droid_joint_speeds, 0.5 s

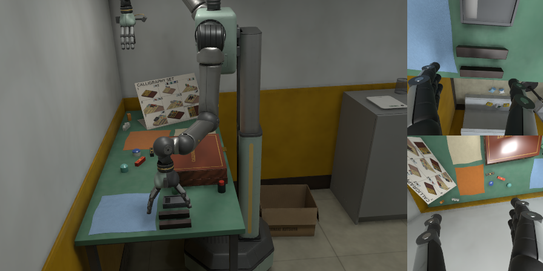R joints 145 21 -119 105 -71 47 79, 474 -102 561, 0 0 -100, 0 100 0, 126, tips 0 -75 145, 23 74 147, 0 74 147, -23 74 147. L joints 2 2 71 99 -41 -96 -28, 248 610 84, -1 12 -99, -100 -6 0, 126, tips 0 75 145, 23 -73 147, 0 -73 146, -23 -73 147. Torso joints 910. Base. Camera 79 1654 858, 2 -91 -42, -100 -1 -4

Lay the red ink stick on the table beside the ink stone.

[0.00, 0.00, 0.00, 0.00, 0.00, 0.00, 0.00, 0.00, 0.000, 0.000, 0.000, 0.000, 0.000, 0.000, 0.000, 0.000, 0.000, 0.000, 0.000, 0.000, 0.12, -0.16, -0.26, 0.13, 0.04, -0.20, 0.10, 0.20, 0.000, -0.030, 0.001, 0.000, 0.028, 0.000, 0.000, 0.034, 0.001, 0.000, 0.029, -0.001, 0.000, 0.000, 0.000, 0.000]
